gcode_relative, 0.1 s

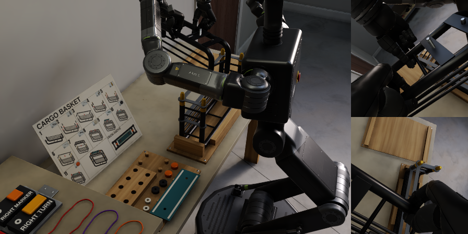R 354 -151 403, 31 45 -84, -43 -72 -55, 0, tips 15 44 123, 22 55 125, 6 48 122, -10 43 56, -22 42 51. L 420 -101 401, 0 -3 -100, 53 85 -3, 0, tips 16 -38 123, 16 -53 125, 6 -45 63, -10 -43 56, -22 -42 51. Base. Camera -117 1383 1180, 27 -75 -60, -94 -34 0

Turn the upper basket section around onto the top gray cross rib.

T1 G91 G1 X-6.9 Y3.5 Z0.2 A0.0 B0.0 C-4.1 S0.2
T2 G91 G1 X-4.4 Y-0.5 Z-0.5 A0.0 B0.0 C-3.7 S0.5
